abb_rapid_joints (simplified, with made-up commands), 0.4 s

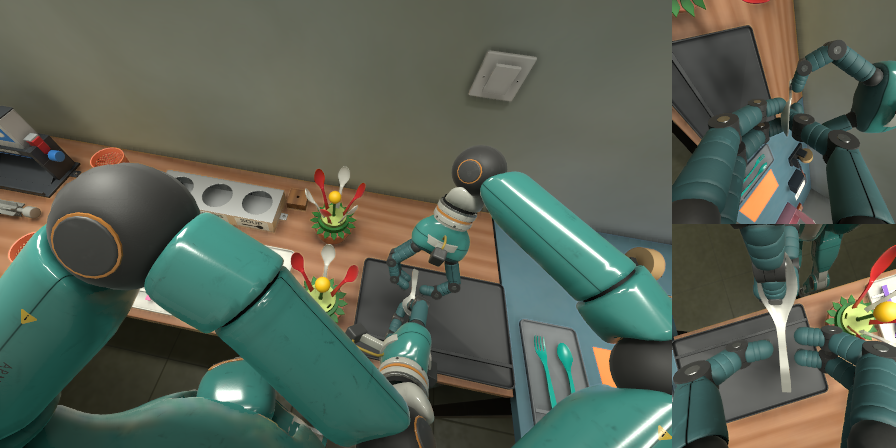R joints 102 70 -77 95 131 -105 -28, 380 -217 1076, -49 13 -86, 19 98 4, 18, tips 0 -19 130, 12 17 131, -12 17 131. L joints 150 5 -89 103 -103 81 121, 332 -213 1101, 79 -13 -60, 57 -19 80, 0, tips 0 5 144, 12 -6 146, -12 -4 146. Torso joints 470. Base. Camera 149 -108 1588, 54 10 -84, 25 -97 5
T_ROB_R: MoveAbsJ [102.1,69.8,-76.6,95.0,131.3,-105.1,-27.5], v10, fine, tool0;
T_ROB_R: g_MoveTo 18.4;
T_ROB_R: Set_thumb [0.0,-18.6,129.9];
T_ROB_R: Set_index [11.5,17.0,130.6];
T_ROB_R: Set_middle [-11.5,16.9,130.6];
T_ROB_L: MoveAbsJ [149.9,5.2,-89.5,103.3,-102.9,80.7,120.5], v10, fine, tool0;
T_ROB_L: g_MoveTo 0.0;
T_ROB_L: Set_thumb [0.0,4.9,143.9];
T_ROB_L: Set_index [11.5,-5.8,145.5];
T_ROB_L: Set_middle [-11.5,-3.9,146.0];
Set_torso [470.2];
Set_base [0.0,0.0,0.0];

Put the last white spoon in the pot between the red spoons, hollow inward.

T_ROB_R: MoveAbsJ [103.5,69.3,-77.7,93.1,131.8,-106.0,-28.5], v20, fine, tool0;
T_ROB_R: g_MoveTo 28.2;
T_ROB_R: Set_thumb [0.0,-24.8,129.8];
T_ROB_R: Set_index [11.5,23.0,130.6];
T_ROB_R: Set_middle [-11.5,22.9,130.6];
T_ROB_L: MoveAbsJ [149.7,5.2,-89.6,103.3,-103.0,80.5,120.6], v10, fine, tool0;
T_ROB_L: Set_thumb [0.0,-23.2,124.9];
T_ROB_L: Set_index [11.5,17.2,132.5];
T_ROB_L: Set_middle [-11.5,20.1,132.0];
Set_base [0.1,0.0,0.0];
